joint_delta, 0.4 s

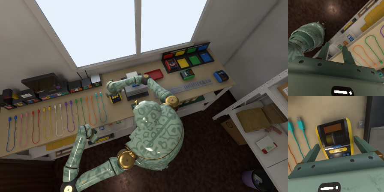R joints 90 17 -82 80 104 -112 121, 591 -79 882, 19 -8 -98, -39 -92 0, 110. L joints 120 72 -95 132 -116 118 -68, 375 295 998, -1 0 -100, 100 3 -1, 43. Torso joints 254. Base. Camera 6 214 2043, 28 -36 -89, -75 -66 3

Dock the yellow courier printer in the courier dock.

R471497495492460529484500 B500500500
